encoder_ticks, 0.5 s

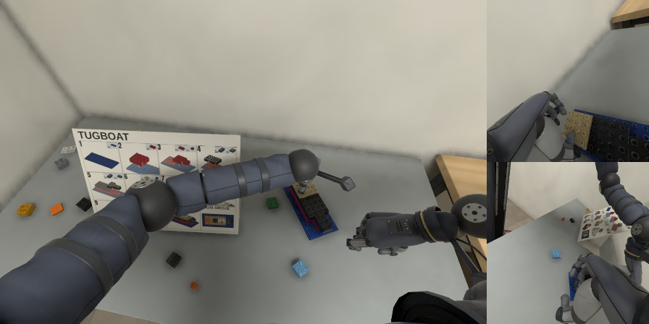R joints 36 104 -81 132 116 -27 -78, 245 -320 112, 0 0 -100, 27 96 0, 22, tips 17 21 106, 17 72 107, 6 43 74, -10 40 66, -21 39 59. L joints 56 -13 -86 70 27 -64 54, 470 -248 78, -1 -2 -100, -82 58 0, 22, tips 18 -21 106, 17 -72 107, 6 -45 65, -10 -43 57, -22 -41 51. Torso joints 723. Base. Camera 125 -11 667, 60 -8 -79, -13 -99 0
2452,3234,1123,3547,3369,1736,1163,22,17,21,106,17,72,107,6,43,74,-10,40,66,-21,39,59,2690,1902,1069,2843,2357,1320,2660,22,18,-21,106,17,-72,107,6,-45,65,-10,-43,57,-22,-41,51,723,0,0,2048

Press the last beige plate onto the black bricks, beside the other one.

2452,3236,1122,3548,3370,1737,1160,23,17,20,106,17,72,107,6,44,74,-10,40,66,-21,39,59,2872,1903,1066,2943,2503,1204,2752,23,17,-21,106,16,-73,107,6,-44,74,-10,-40,65,-21,-40,58,723,0,0,2048
